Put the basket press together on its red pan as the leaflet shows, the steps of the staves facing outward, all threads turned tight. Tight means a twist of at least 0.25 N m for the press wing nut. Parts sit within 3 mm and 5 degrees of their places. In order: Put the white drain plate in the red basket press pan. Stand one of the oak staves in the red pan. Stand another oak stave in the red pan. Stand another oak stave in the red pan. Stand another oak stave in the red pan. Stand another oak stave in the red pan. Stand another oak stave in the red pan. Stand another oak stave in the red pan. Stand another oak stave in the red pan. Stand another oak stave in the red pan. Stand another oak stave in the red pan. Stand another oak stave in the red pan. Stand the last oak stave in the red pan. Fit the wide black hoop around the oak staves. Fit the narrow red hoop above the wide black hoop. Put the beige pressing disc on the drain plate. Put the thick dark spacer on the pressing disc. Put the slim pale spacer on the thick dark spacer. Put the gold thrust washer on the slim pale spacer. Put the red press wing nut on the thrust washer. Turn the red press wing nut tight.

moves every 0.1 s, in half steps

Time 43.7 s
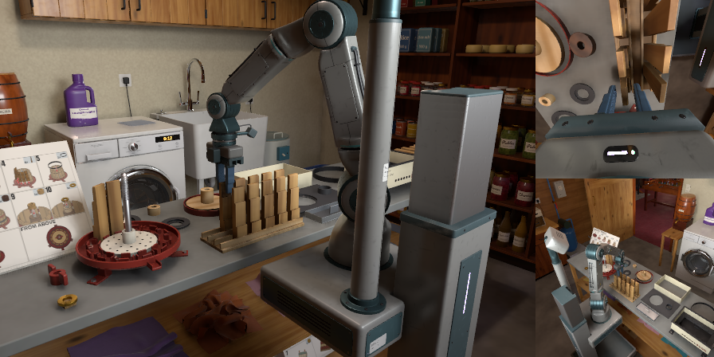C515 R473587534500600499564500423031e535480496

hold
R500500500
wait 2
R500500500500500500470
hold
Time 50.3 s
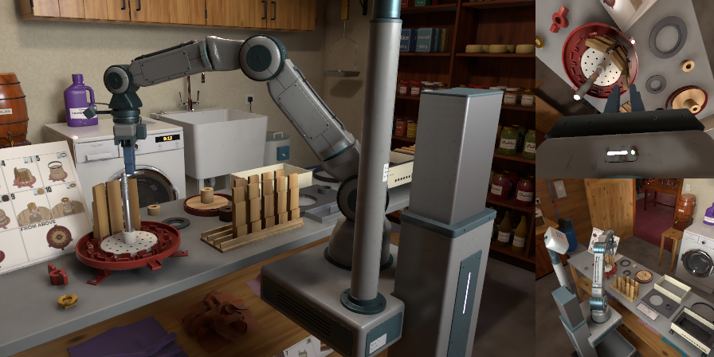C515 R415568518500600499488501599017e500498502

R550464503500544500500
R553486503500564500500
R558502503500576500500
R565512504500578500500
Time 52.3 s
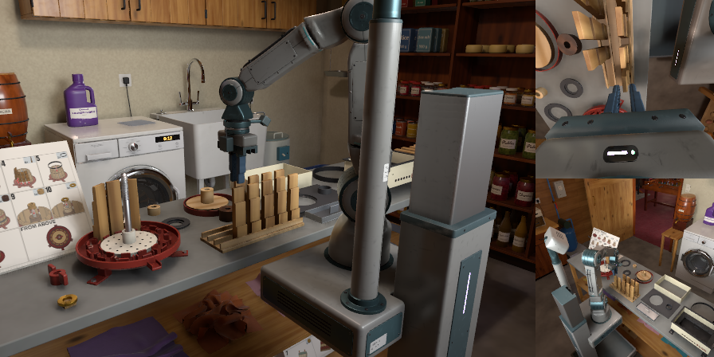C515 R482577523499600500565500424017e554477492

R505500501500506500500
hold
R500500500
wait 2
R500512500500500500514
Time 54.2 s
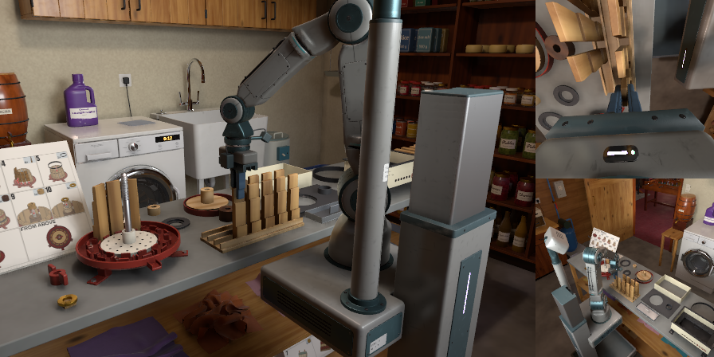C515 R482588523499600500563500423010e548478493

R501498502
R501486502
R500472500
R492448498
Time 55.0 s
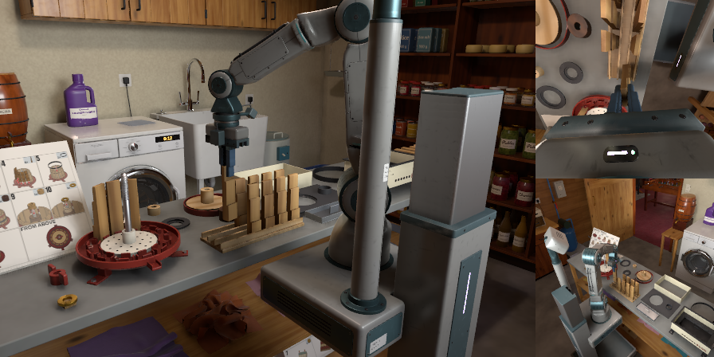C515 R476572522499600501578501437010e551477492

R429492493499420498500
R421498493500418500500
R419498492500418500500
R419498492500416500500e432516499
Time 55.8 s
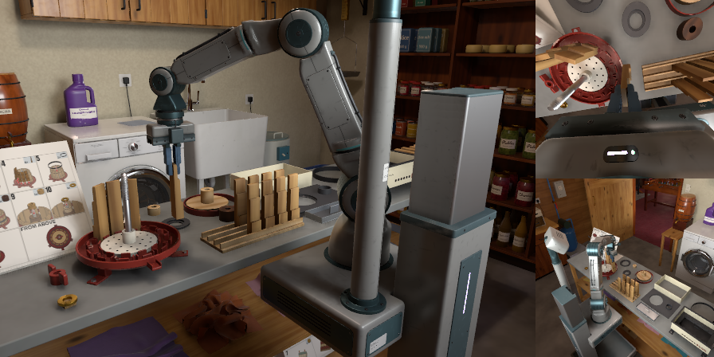C515 R439571518500600500579500561010e521484494

R420498491500418500500
R434500495500424500500
R449506496500432500500
R464518498501460502500
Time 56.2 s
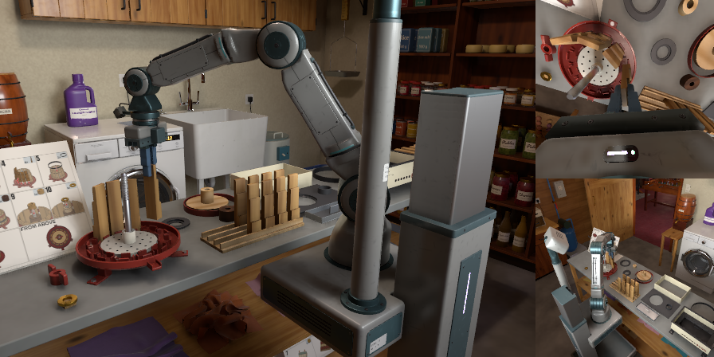C515 R426571517500600500540500592010e509491498

R476532498
R489524497500498500500
R497510499
hold
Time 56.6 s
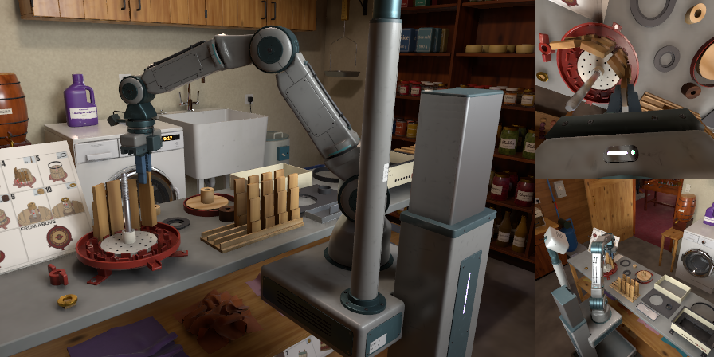C515 R423576517500600500534500594010e506493498

hold
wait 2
R502502499
R502504499
R502506499
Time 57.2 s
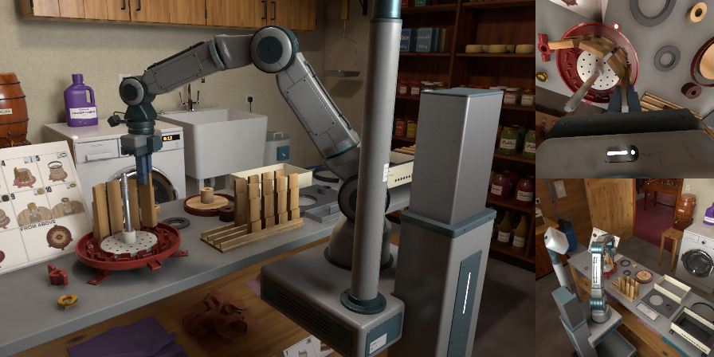C515 R423576517500600500535500594010e506493498

R502510499
R500510500
R500510500
R501508502498500501500
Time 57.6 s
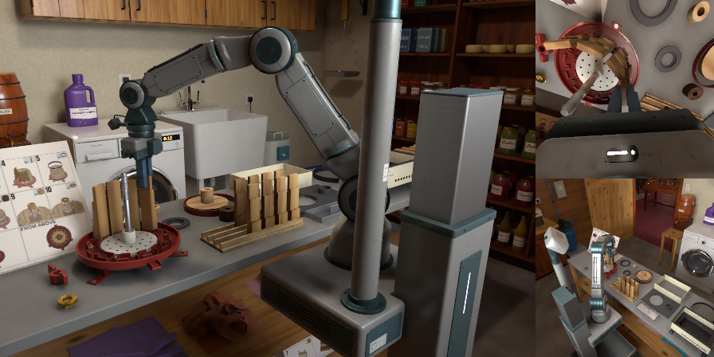C515 R423579517500600500535500594010e505493499

R501508502
R500508500
R499508498
R499508498
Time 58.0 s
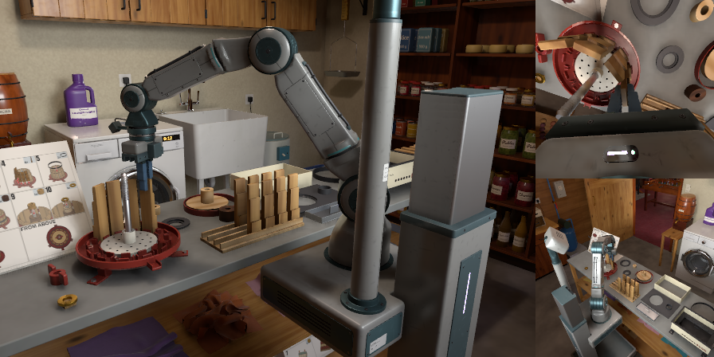C515 R423580517500600499535501594010e505494499

R502506499
R502504499
hold
hold
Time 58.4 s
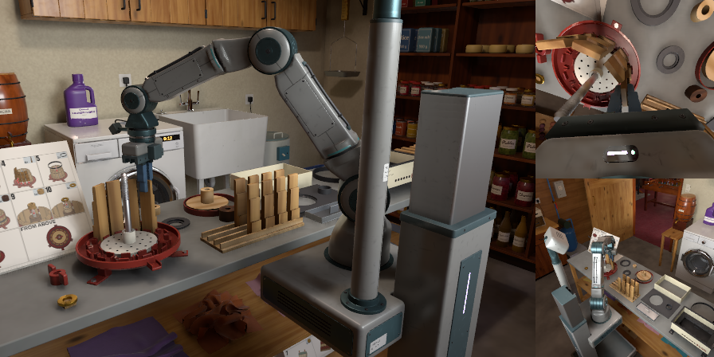C515 R423581517499600499535501594010e505494499

R500502500500500500510
R500502500500500500507
R500500500
hold
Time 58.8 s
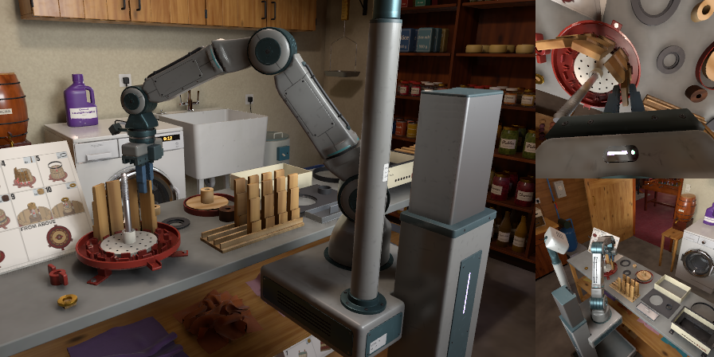C515 R423582517499600499535501594017e505494499

R500492500
R500482500
R503462501
R504438502
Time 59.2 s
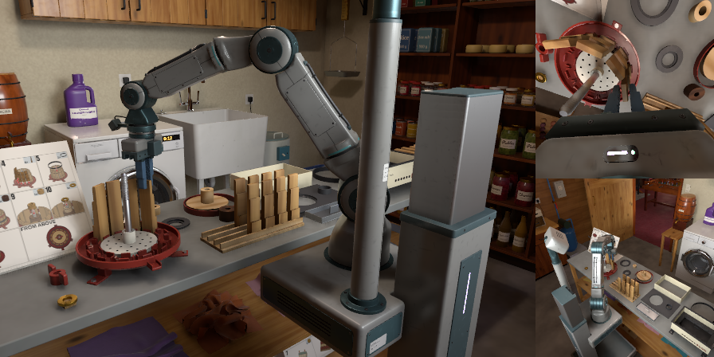C515 R423577517499600499535501594017e506493499

R516432507500510500500
R536444514500528500500
R553468522500550500500
R563492528500568500500
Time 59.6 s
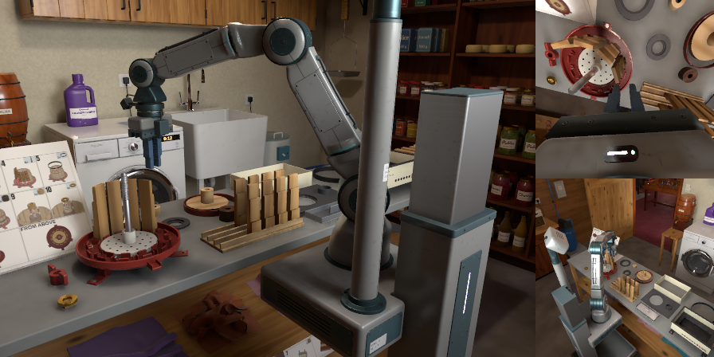C515 R430566520499600500553501585017e514488498

R568510529499578498500
R575516532499580498500
R579516535500580500500
R580516534500580500500
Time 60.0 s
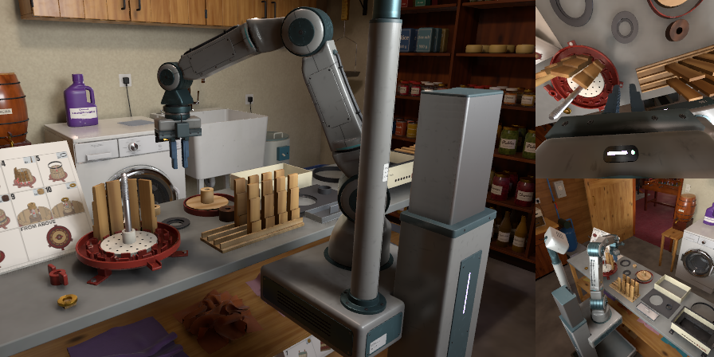C515 R446569527499600500592501539017e525483496

R580518534500580500500
R579518535500580500500
R579516535500582500500
R580516534500582500500
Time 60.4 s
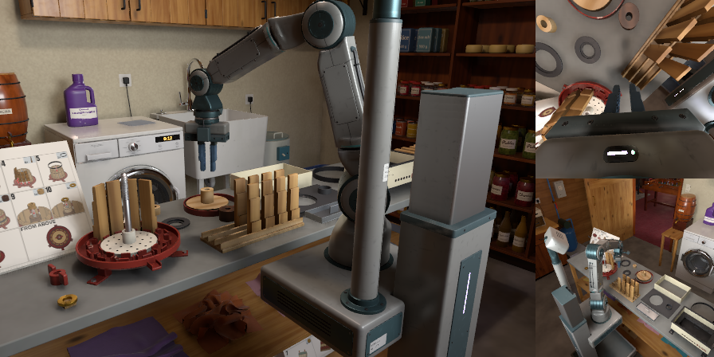C515 R464573534499600500598501479017e536480496

R578518533499576498500
R571516530499570498500
R557512526500560500500
R542508519502544499500
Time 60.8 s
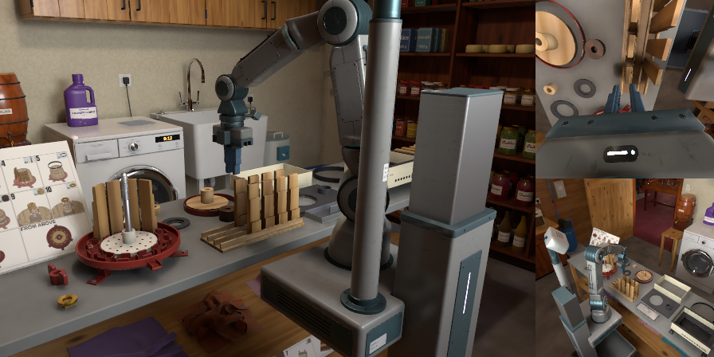C515 R478576540499600499576500435017e544478496

R525506511502526499500
R512504505500512500500
R505500501500504500500
hold
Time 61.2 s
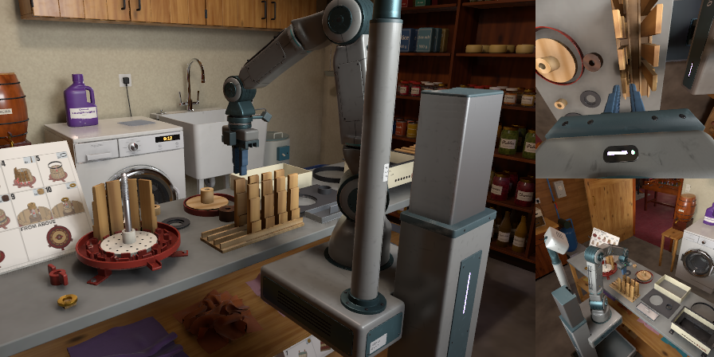C515 R483577543499600500564500423017e546478496

R500500500
hold
hold
R500512500500500500514
R500526500
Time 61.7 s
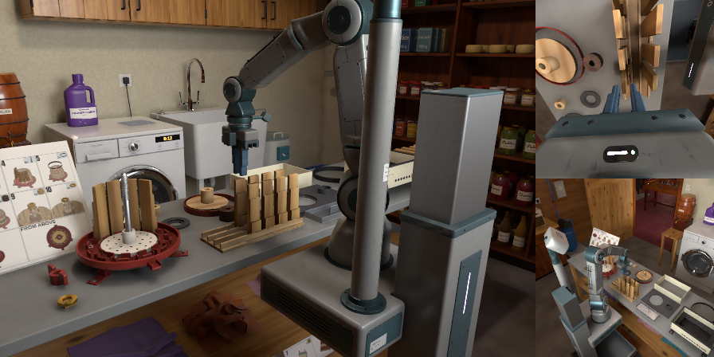C515 R483578543499600500564501423031e545478496

R500542500
R498550501
R500538500
R500518500
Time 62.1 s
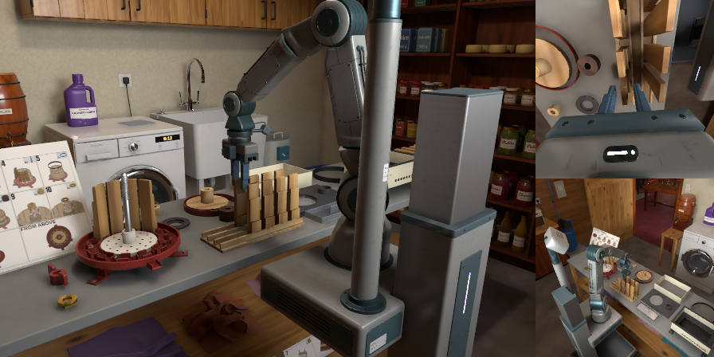C515 R482587543500600500564500423031e540479497

hold
R500502500
hold
hold
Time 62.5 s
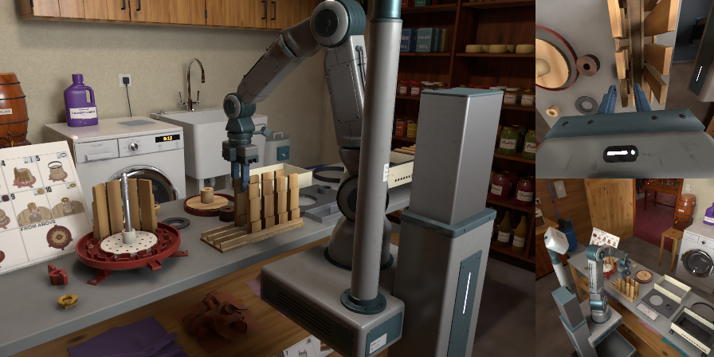C515 R483588543499600500564500423031e539479497

R500500500500500500470
hold
hold
hold
R500498500
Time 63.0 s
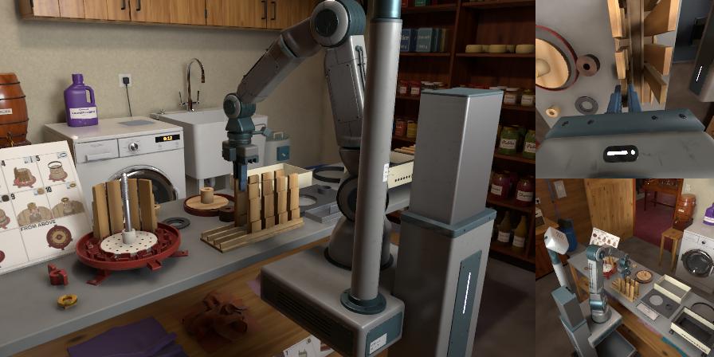C515 R483588543499600500564500423010e539479497

R500488500
R500474500
R496452498
R490436494500496500500
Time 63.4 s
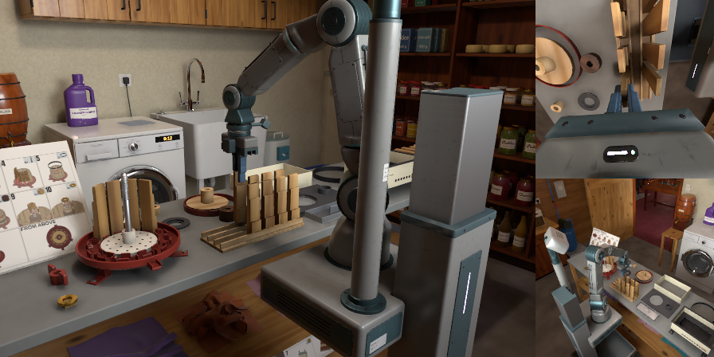C515 R482580542499600500564501423010e543478496

R474440483500480500500
R454454474499460498500
R435474461499442498500
R424490454500430500500
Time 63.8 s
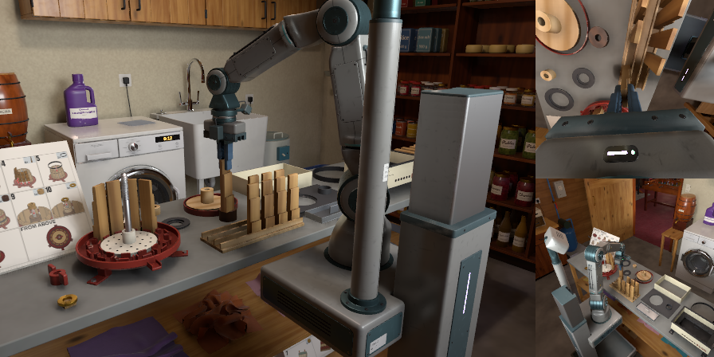C515 R471572535500600500586500450010e542478495

R417496449500424500500
R413496447498422501500e444512491
R412498445498422501500
R412498445500422500500
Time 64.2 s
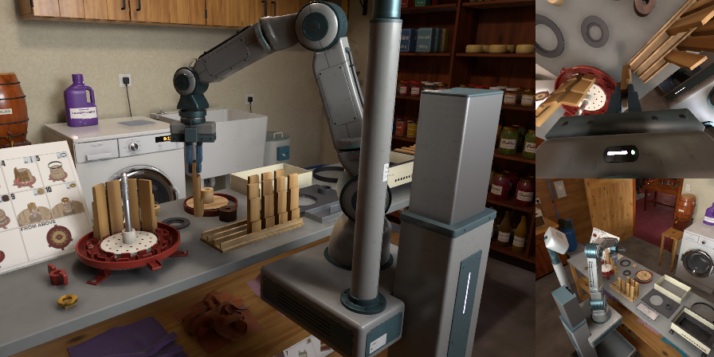C515 R452571523500600499600500507010e530481494

R411498448501422502500
R414498449499424503500
R430502456498434501500
R446508467500446500500
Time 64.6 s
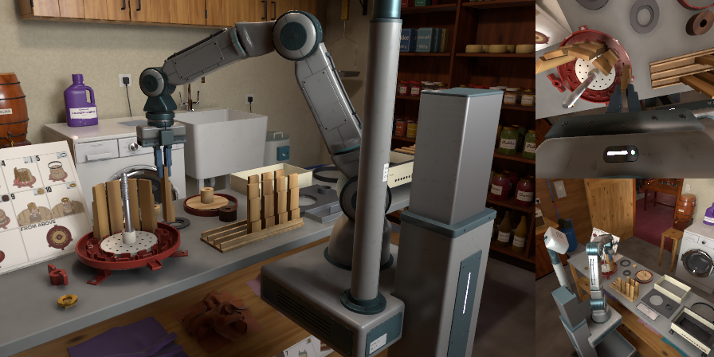C515 R435571513500600499582501557010e518486494

R467520480500468500500
R485528490
R496522498
hold
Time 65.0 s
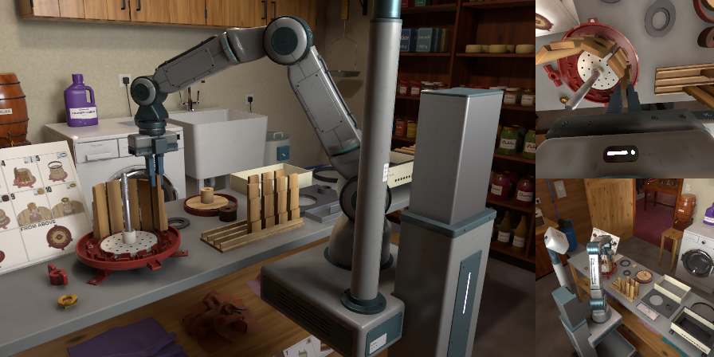C515 R432576511500600499577501564010e513488494

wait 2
R500500500
hold
R500504500
R500506500501500502500
R500510500
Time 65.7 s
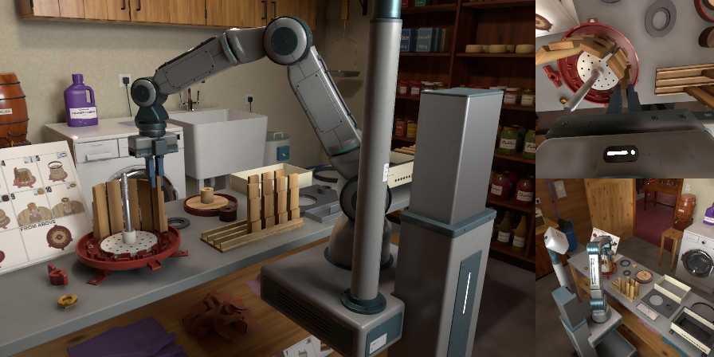C515 R431577511500600499577501564010e513488494

R500510500
R500512500
R501510502
R500510500
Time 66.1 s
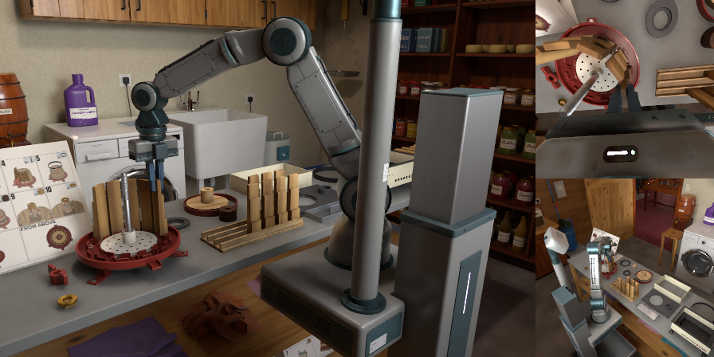C515 R431579511499600500577501564010e512489494

R500510500
R500510500
R500508500
R499504498
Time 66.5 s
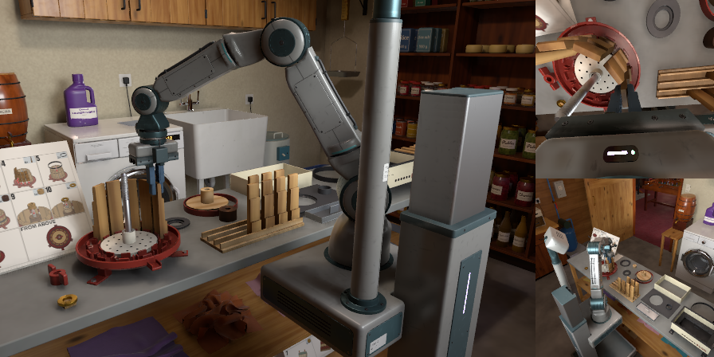C515 R431581511499600500577501564010e511489494

hold
hold
R500500500
R500500500500500500510
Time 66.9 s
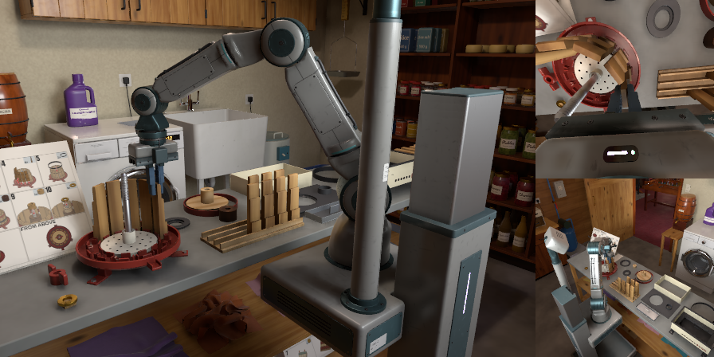C515 R431582511499600500577501564010e511489494

R500500500500500500507
hold
hold
R500498500
R500488500
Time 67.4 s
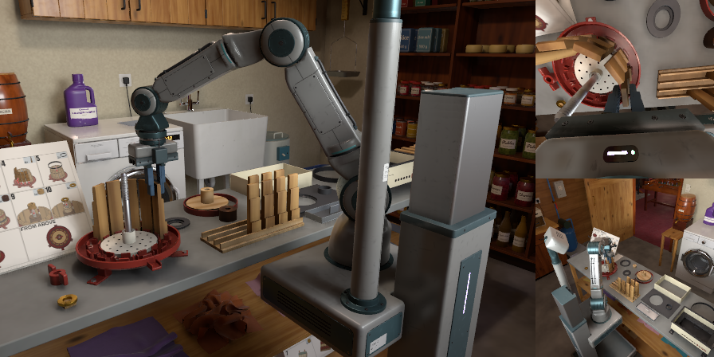C515 R431582511499600500577501564017e511489494

R501472502
R504446502
R511426503500496500500
R534436510500478500500
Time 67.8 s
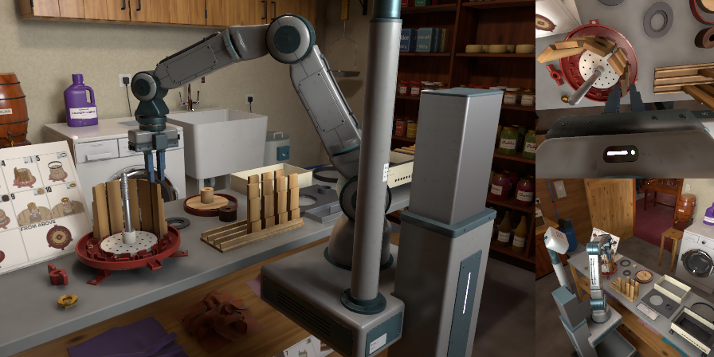C515 R432571511499600500576501565017e515487494

R561462520500454500500
R586492528500434500500
R603512532499422498500
R609522535499418498500
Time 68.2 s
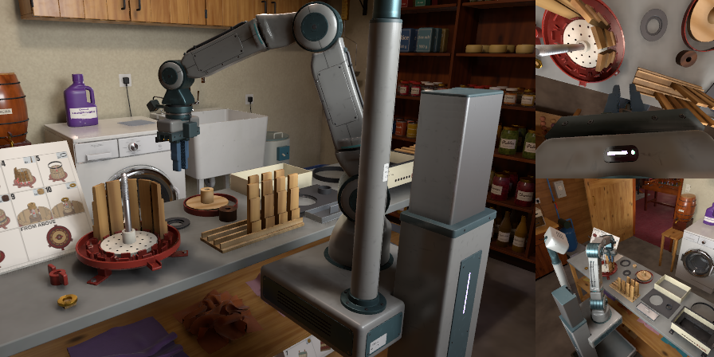C515 R450567517499600500540501592017e531481495

R610524537500416500500
R612524536502416499500
R612524536502418499500
R606524535501422497500
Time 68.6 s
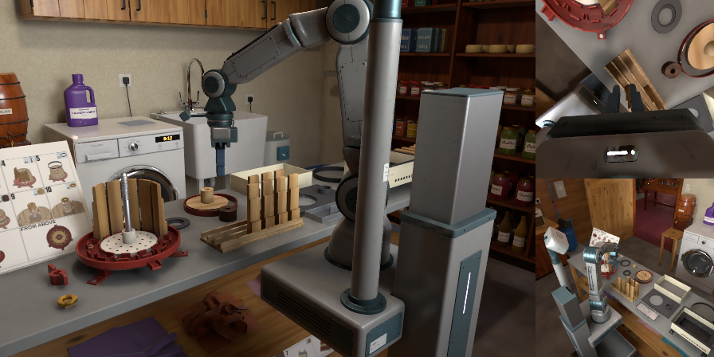C515 R474573525499600500478500598017e548477493

R597520531501428497500
R574516523502444499500
R550510517500462500500
R527506510499478498500
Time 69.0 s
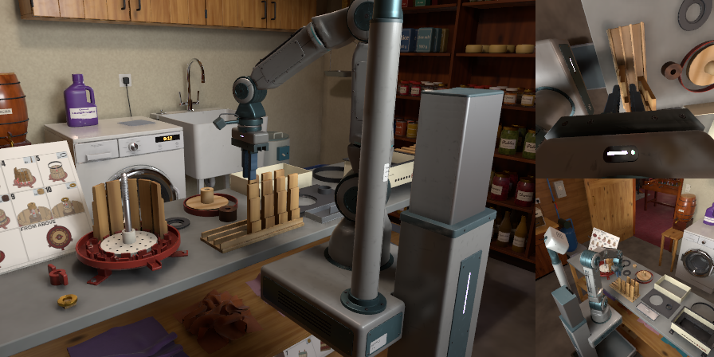C515 R490576530499600500442499581017e558477490

R512502505501490497500
R504500502502496499500
hold
R500500500
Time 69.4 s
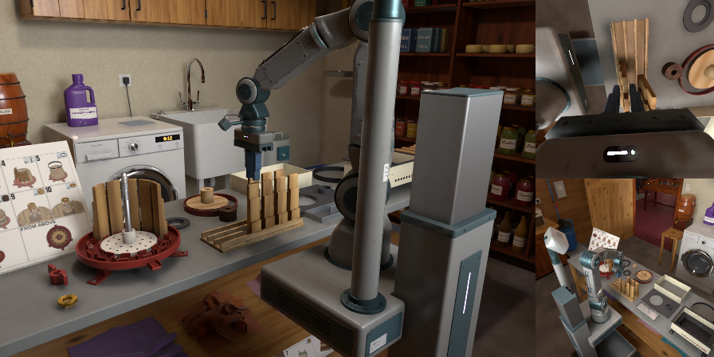C515 R492577531500600500435500576017e559477490

hold
R500502500500500500514
R500512500
R500526500
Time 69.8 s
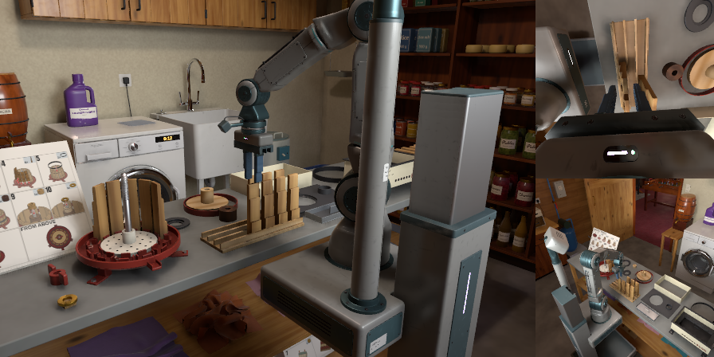C515 R492578531500600500435500576031e558477491

R500542500
R500550500
R500536500
R500518500
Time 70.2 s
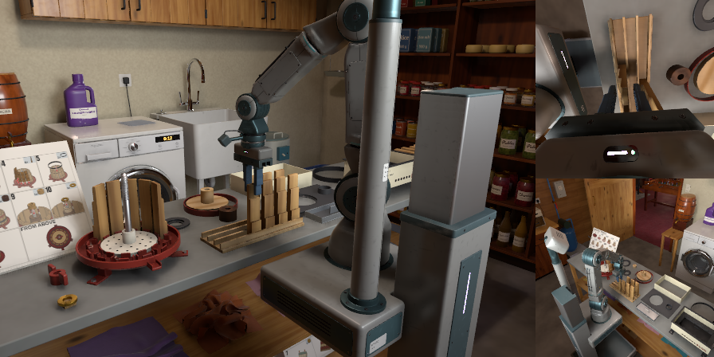C515 R492587531500600500436500576031e553477493

hold
hold
hold
R500500500500500500470
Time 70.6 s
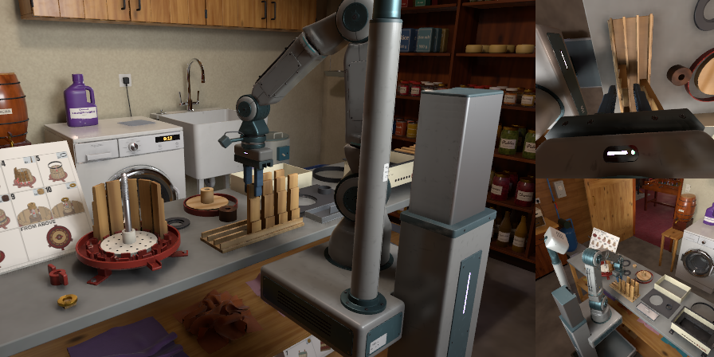C515 R492588531500600500436500576031e552477493

hold
hold
hold
R500494500
R500482500
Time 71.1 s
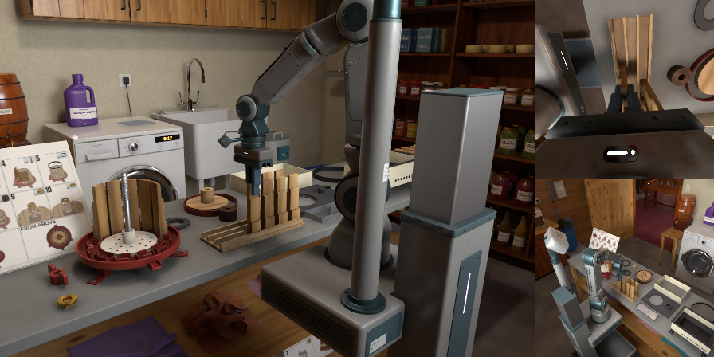C515 R492587531500600500436500576010e553477493

R494466497500504500500
R485450490500508500500
R461450477500522500500
R431466457500542500500
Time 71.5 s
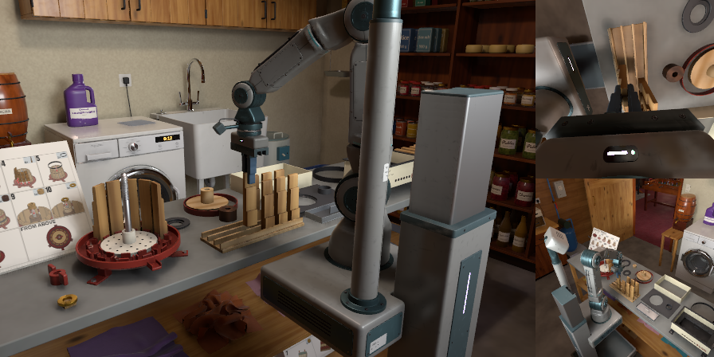C515 R490579530499600500440500580010e556477491

R406482444498556501500
R399484439498562501500
R399484439498562501500
R399484439498560501500
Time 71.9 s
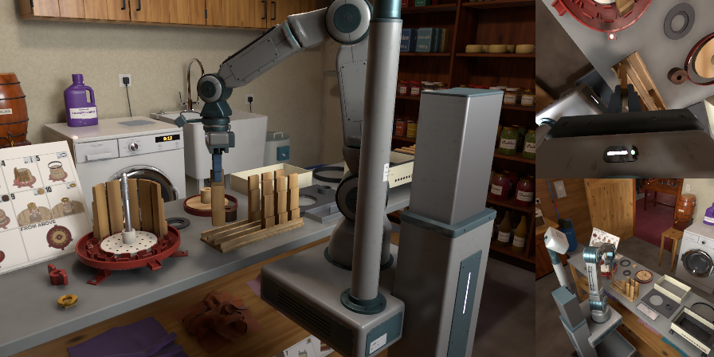C515 R467574516500600500483500599010e544478493

R399484439500562500500
R401484438500562500500e427518490
R399484439499560503500
R399484439499560503500
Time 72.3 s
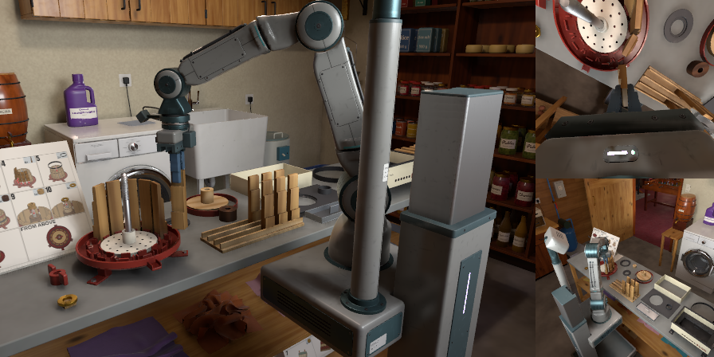C515 R445570502500600499529501596010e527482492

R401484442498562501500
R400484441498562501500
R402486444500564500500
R405486454500566500500
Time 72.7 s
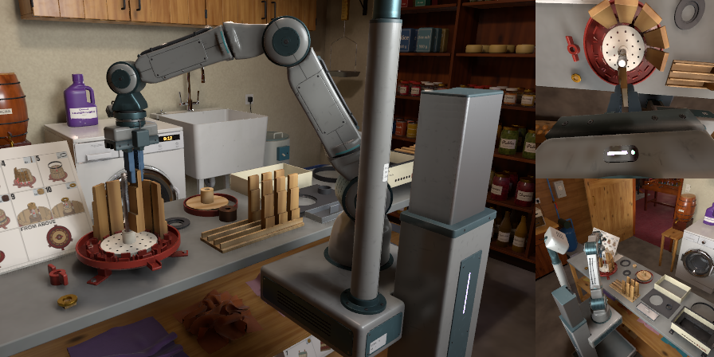C515 R423567489500600499570500572010e509490488

R404488483501568502500
R400490520499568503500
R412506543499560503500
R434530546501548502500
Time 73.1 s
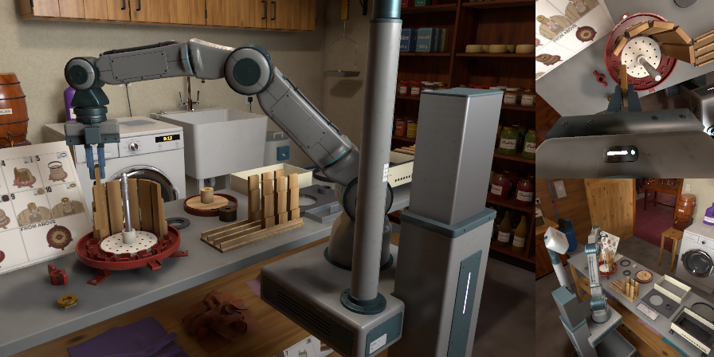C515 R404565489500600499594500535010e490505486

R459544533500530500500
R481546518498512501500
R494534506
R501516502501500502500
